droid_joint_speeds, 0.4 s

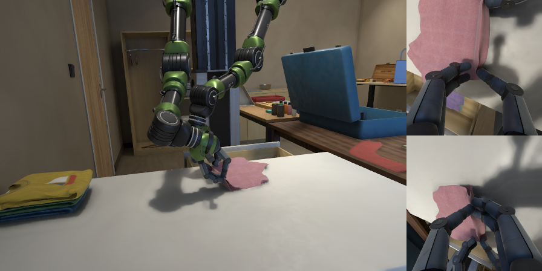R joints 22 26 43 60 -99 67, 544 -245 840, -5 44 -89, -8 -89 -44, 0, tips 0 -7 144, 12 4 145, -12 2 146. L joints -56 32 44 7 -54 140, 427 -235 839, 15 31 -94, 3 -95 -31, 10, tips 0 14 143, 12 -14 145, -12 -14 145. Torso joints 748. Base. Camera 1226 -517 1149, -92 30 -24, 32 95 -4

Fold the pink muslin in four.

[0.00, 0.00, 0.00, 0.00, 0.00, 0.00, 1.00, 0.000, 0.000, 0.000, 0.000, 0.000, 0.000, 0.000, 0.000, 0.000, 0.00, 0.00, 0.00, 0.00, 0.00, 0.00, 0.72, 0.000, 0.006, 0.000, 0.000, -0.006, 0.000, 0.000, -0.006, 0.000, 0.000, 0.000, 0.000, 0.000]
